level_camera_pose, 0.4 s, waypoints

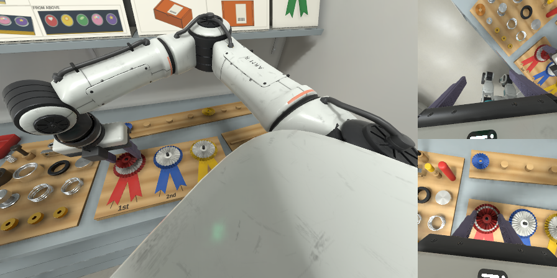R -263 353 266, -9 93 37, 97 0 24, 63. L -367 167 -43, 0 100 0, 35 0 94, 128. Base. Head -52 46. Camera 415, 0 72 70, 100 0 0
R434588317491593537597500524063 L408542239500600500535500594128 B500500500 E500500

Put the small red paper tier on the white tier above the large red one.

R434590317491593537597500525058 L408542239500600500536500593128
